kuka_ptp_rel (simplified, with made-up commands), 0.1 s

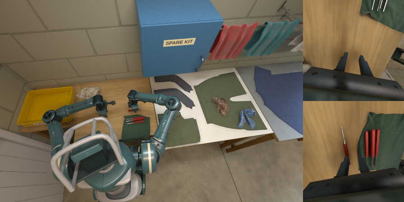R joints 111 32 -118 103 -72 71 -38, 439 -129 65, -5 2 -100, -98 -20 4, 27. L joints 86 32 -81 110 89 -99 -12, 405 93 95, 0 2 -100, -100 -1 0, 34. Torso joints 323. Base. Camera -56 -201 1080, 49 -6 -87, -9 -100 2

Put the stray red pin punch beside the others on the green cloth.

R: PTP_REL {A1 -0.65, A2 -1.67, A3 -0.23, A4 -2.10, A5 -0.57, A6 -0.53, A7 3.16}
